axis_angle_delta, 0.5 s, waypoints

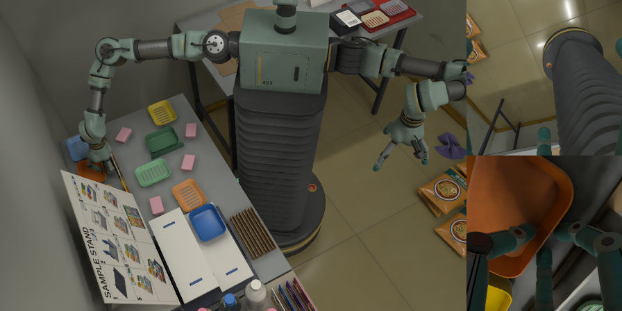R 277 -670 13, 5 -9 -99, -50 86 -11, 22, tips 0 -19 147, 17 10 146, -16 9 147. L 344 359 378, 0 1 -100, 72 -70 -1, 142, tips 0 82 147, 71 -41 147, -71 -41 147. Base. Camera 1134 36 1419, -57 -12 -82, -15 99 -4

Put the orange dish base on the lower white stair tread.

right position: 0.0 0.0 0.0; gripper: 0.3; thumb: 0.0 1.0 0.0; index: -0.7 -0.5 0.0; middle: 0.9 -0.5 -0.1
left position: 0.0 0.0 0.0; rotation: -0.97 0.22 0.04 0.1
base: 0.0 0.0 0.0
